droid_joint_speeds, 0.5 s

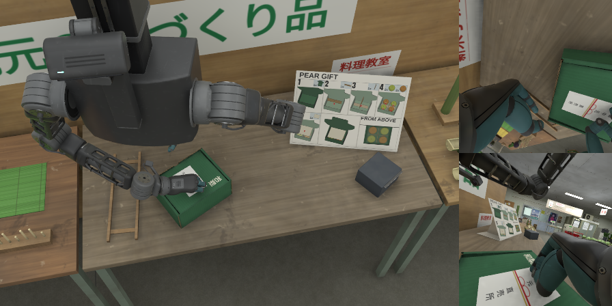R joints -19 25 -64 109 61 -40 -58, -11 130 906, -39 42 -82, 3 89 45, 0, tips 21 44 80, 17 47 124, 6 44 74, -10 40 66. L joints -33 37 -104 110 -82 -69 -57, -119 16 965, 91 -28 -31, 41 42 81, 9, tips 16 -30 124, 15 -64 125, 6 -44 74, -10 -40 66. Torso joints 533. Base. Camera 854 368 2349, -57 -8 -82, -9 99 -4

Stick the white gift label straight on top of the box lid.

[-0.13, 0.21, -0.04, 0.10, 0.05, 0.14, -0.13, 1.00, 0.000, 0.000, 0.000, 0.000, 0.004, 0.003, 0.000, 0.000, 0.000, 0.000, 0.000, 0.000, 0.00, 0.00, 0.00, 0.00, 0.00, 0.00, 0.00, 0.92, 0.000, 0.000, 0.000, 0.000, 0.000, 0.000, 0.000, 0.000, 0.000, 0.000, 0.000, 0.000, 0.000, 0.000, 0.000, 0.000]
